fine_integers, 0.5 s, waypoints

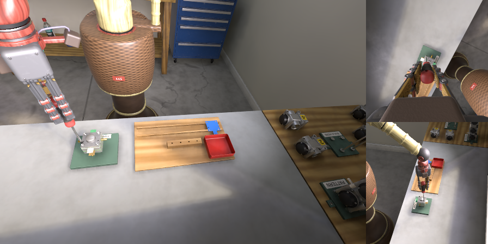R 637 -54 257, -2 -2 -100, -87 -49 3, 31. Camera 952 172 601, -61 17 -77, 12 98 13
63697,-5363,25730,26851,-15725,-27,3063

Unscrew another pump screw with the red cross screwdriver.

63524,-5602,25727,13039,-28409,-291,2159
